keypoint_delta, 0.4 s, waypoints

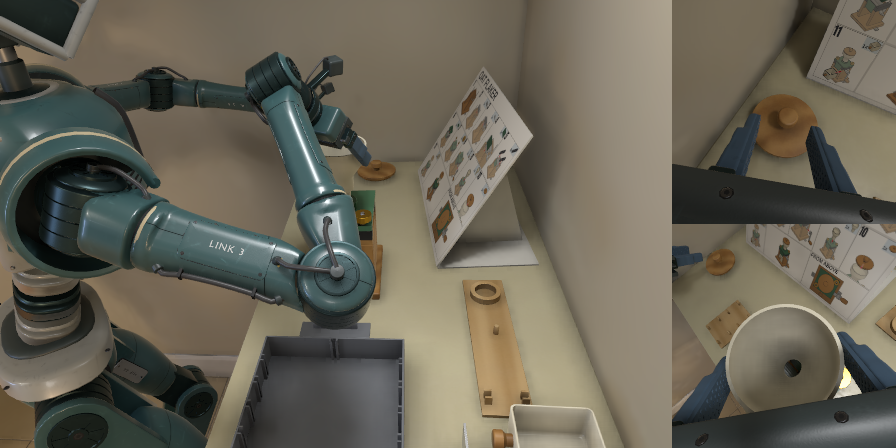R -24 360 823, 37 76 53, 81 2 -59, 95. L 7 528 1249, 78 61 14, 17 1 -98, 46. Base. Camera 618, -4 52 85, 100 8 0

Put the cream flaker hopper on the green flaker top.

R500514502503500497497500503 L500500500 B500500500
